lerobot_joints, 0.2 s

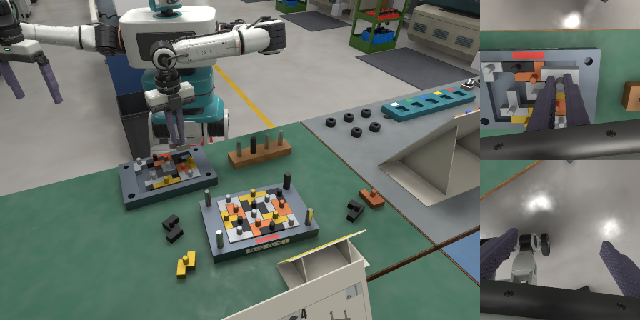R joints 126 73 -95 109 -69 114 -125, 360 -371 218, -1 0 -100, -26 -97 1, 128. L joints 107 21 -97 96 106 -87 -76, 436 49 103, 0 0 -100, -49 87 0, 13. Torso joints 312. Base. Camera 1211 238 638, -78 0 -63, 2 100 -2
{"right_j1.pos": 125.9, "right_j2.pos": 72.7, "right_j3.pos": -95.3, "right_j4.pos": 109.1, "right_j5.pos": -69.4, "right_j6.pos": 113.9, "right_j7.pos": -124.9, "right_grip.pos": 100, "left_j1.pos": 107.1, "left_j2.pos": 20.8, "left_j3.pos": -97.4, "left_j4.pos": 96.4, "left_j5.pos": 105.7, "left_j6.pos": -87.1, "left_j7.pos": -76.3, "left_grip.pos": 10, "t1.pos": 312.4, "forward.pos": 0.0, "left.pos": 0.0, "turn_left.pos": 0.0}

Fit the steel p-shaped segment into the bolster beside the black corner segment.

{"right_j1.pos": 125.9, "right_j2.pos": 72.7, "right_j3.pos": -95.3, "right_j4.pos": 109.1, "right_j5.pos": -69.4, "right_j6.pos": 113.9, "right_j7.pos": -124.9, "right_grip.pos": 100, "left_j1.pos": 106.8, "left_j2.pos": 21.0, "left_j3.pos": -97.6, "left_j4.pos": 96.7, "left_j5.pos": 105.3, "left_j6.pos": -86.8, "left_j7.pos": -75.9, "left_grip.pos": 0, "t1.pos": 312.7, "forward.pos": 0.0, "left.pos": 0.0, "turn_left.pos": 0.0}
